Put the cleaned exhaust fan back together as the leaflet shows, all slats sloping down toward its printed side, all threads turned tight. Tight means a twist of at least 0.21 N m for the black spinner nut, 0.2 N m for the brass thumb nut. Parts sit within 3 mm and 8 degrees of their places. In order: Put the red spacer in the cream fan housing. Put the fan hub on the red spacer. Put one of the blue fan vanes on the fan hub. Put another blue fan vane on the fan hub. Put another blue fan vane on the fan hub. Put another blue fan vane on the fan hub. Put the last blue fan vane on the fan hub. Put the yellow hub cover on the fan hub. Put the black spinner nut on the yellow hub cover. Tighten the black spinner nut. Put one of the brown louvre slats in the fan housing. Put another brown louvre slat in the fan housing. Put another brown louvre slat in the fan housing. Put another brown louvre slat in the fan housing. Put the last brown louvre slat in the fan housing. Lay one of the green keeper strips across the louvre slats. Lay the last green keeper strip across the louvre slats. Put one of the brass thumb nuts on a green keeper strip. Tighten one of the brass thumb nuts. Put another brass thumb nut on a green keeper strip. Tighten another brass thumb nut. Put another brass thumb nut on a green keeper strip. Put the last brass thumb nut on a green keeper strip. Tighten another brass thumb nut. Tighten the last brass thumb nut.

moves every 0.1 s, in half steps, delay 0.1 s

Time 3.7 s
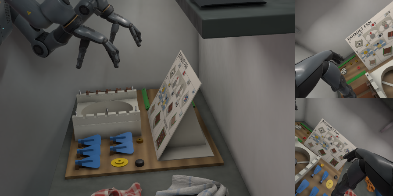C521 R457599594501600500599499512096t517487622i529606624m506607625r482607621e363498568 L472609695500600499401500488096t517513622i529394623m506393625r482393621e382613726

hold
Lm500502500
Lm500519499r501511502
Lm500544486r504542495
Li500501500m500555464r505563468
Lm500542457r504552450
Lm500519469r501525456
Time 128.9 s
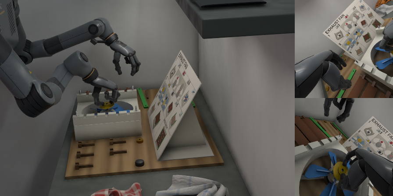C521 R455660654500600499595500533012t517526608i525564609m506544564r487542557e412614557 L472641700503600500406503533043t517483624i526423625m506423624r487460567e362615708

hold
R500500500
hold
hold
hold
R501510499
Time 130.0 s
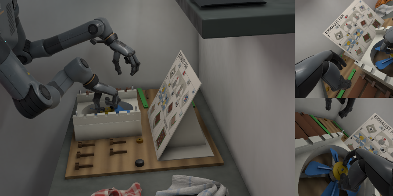C521 R455666654501600500595499533011t517526608i525564609m506544564r487542557e411614557 L472641700503600500406503533043t517483624i526423625m506423624r487460567e362615708

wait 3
Rt501505498i500495498m500501500r500501499
Rt500502499i500498499m500501500r500501500
Rt500499500i500501500m500499500r500499500
Rt500498500i500501500m500499500r500499501
R501500501t500497500i500502500
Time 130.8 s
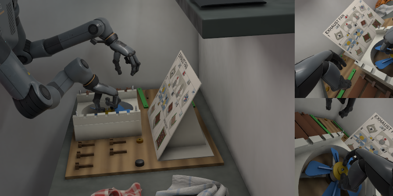C521 R455666654501600500595499533012t517526608i526564609m506545564r486542557e410615557 L472641700503600500406503533043t517483624i526423625m506423624r487460567e362615708

Rt500497500i500503500
Rt500494500i501507500m500500502r500500501
Rt500494500i501507500m500500506r500499505
Rt500497500m500499507r500498506
Rm500500506r500499506
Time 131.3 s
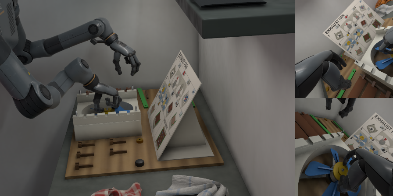C521 R456666654501600500595499533021t517519608i526571609m506544566r487541559e411614557 L472641700503600500406503533043t517483624i526423625m506423624r487460567e362615708

Ri500501500m500500505r500500505
hold
R499496499m500501503
R502478496
R505460490
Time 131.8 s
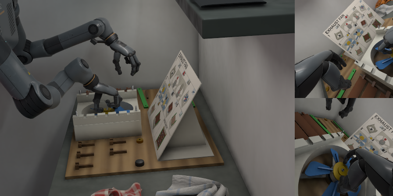C521 R455665654501600500595499533023t517519608i526573609m506543574r487540566e411614557 L472641700503600500406503533043t517483624i526423625m506423624r487460567e362615708

R514448477e515488478
R522448464e517484465
R523468460
R519492464
R511502479
